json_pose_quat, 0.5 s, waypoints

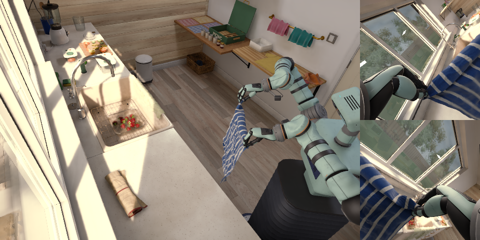R 455 -143 1388, 38 0 -92, 92 0 38, 0, tips 12 32 106, 18 44 106, 1 42 107. L 456 140 1388, 38 0 -93, -93 0 -38, 0, tips 12 -31 105, 18 -40 105, 4 -39 106. Base. Camera 683 792 2063, 4 -74 -67, -99 -11 6
{"right": {"position": [0.455, -0.143, 1.388], "rotation": [0.138, 0.693, 0.694, 0.137], "gripper": 0.000, "thumb": [0.012, 0.032, 0.106], "index": [0.018, 0.044, 0.106], "middle": [0.001, 0.042, 0.107]}, "left": {"position": [0.456, 0.140, 1.388], "rotation": [0.135, -0.692, 0.695, -0.137], "gripper": 0.000, "thumb": [0.012, -0.031, 0.105], "index": [0.018, -0.040, 0.105], "middle": [0.004, -0.039, 0.106]}, "base": [0.000, 0.000, 0.000]}

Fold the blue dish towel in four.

{"right": {"position": [0.455, -0.144, 1.388], "thumb": [0.015, 0.059, 0.095], "index": [0.016, 0.028, 0.099], "middle": [0.004, 0.032, 0.101]}, "left": {"position": [0.456, 0.139, 1.388], "rotation": [0.136, -0.692, 0.695, -0.137], "thumb": [0.015, -0.056, 0.094], "index": [0.016, -0.026, 0.098], "middle": [0.004, -0.031, 0.101]}}
